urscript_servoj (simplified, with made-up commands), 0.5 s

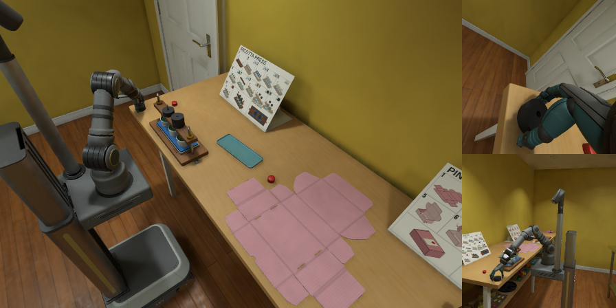R joints -47 36 14 93 -35 17 33, 352 466 897, 0 0 -100, 60 80 0, 68, tips 13 -1 104, 20 80 106, 6 80 106. Torso joints 539. Base. Camera 47 -860 1780, 40 58 -71, 82 -57 0
servoj([-0.8137, 0.6333, 0.2404, 1.6287, -0.6043, 0.2895, 0.5681])
rq_move(39)
set_thumb([0.013, -0.001, 0.104])
set_index([0.020, 0.080, 0.106])
set_middle([0.006, 0.080, 0.106])
set_torso([0.539])
set_base([0.000, 0.000, 0.0000])

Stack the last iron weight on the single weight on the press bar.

rq_move(144)
set_thumb([0.013, 0.007, 0.104])
set_index([0.020, 0.063, 0.106])
set_middle([0.006, 0.067, 0.106])
set_base([0.000, 0.000, -0.0001])
